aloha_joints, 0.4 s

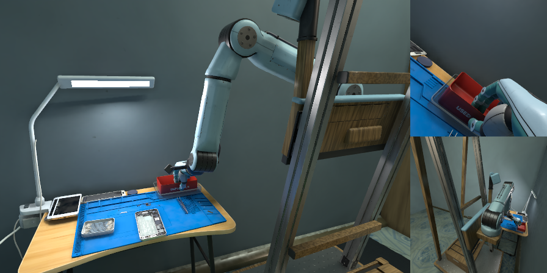R joints -86 63 -1 107 89 -56 -13, 478 463 50, 36 0 -93, 93 6 35, 14, tips 15 33 124, 24 61 125, 6 62 126, -10 41 66, -21 39 59. Torso joints 448. Camera -378 722 451, 90 -38 -23, -39 -92 1
[-1.494, 1.093, -0.015, 1.868, 1.560, -0.983, -0.234, 0.14, 0.015, 0.033, 0.124, 0.024, 0.061, 0.125, 0.006, 0.062, 0.126, -0.010, 0.041, 0.066, -0.021, 0.039, 0.059, 0.448]

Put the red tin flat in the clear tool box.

[-1.493, 1.017, -0.018, 1.928, 1.515, -0.969, -0.252, 0.47, 0.015, 0.013, 0.125, 0.024, 0.076, 0.125, 0.006, 0.075, 0.125, -0.010, 0.041, 0.065, -0.021, 0.039, 0.059, 0.448]
